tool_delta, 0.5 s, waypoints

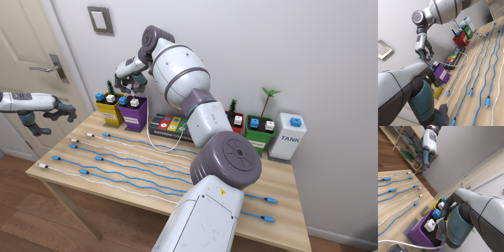R -227 374 656, -7 96 26, -99 -8 6, 0, tips 23 45 133, 29 72 136, 9 56 76. L -441 407 468, 6 97 24, -76 20 -61, 35, tips 23 -20 140, 23 -96 141, 9 -54 92. Base. Camera 578, 1 65 76, 100 -2 0

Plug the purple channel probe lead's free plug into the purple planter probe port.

R502500506500494499500t502511495i500488494m500500501 L500500500t500500500i500500500m500499500
